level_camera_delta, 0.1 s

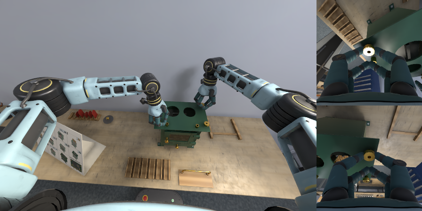R 249 486 400, 1 97 -26, 100 0 4, 16, tips 18 -16 130, 19 16 131, -19 5 126, -19 -5 126. L 13 487 299, 21 97 -15, 57 0 83, 16, tips 18 16 130, 19 -17 131, -19 -5 126, -19 5 127. Base. Camera 785, 0 77 64, 100 0 0

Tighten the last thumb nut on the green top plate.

R490499502500569500485t500526486i500463475m500475481r500525481 L492500493500569499485t500473485i500542471m500528480r500472480 B500500500
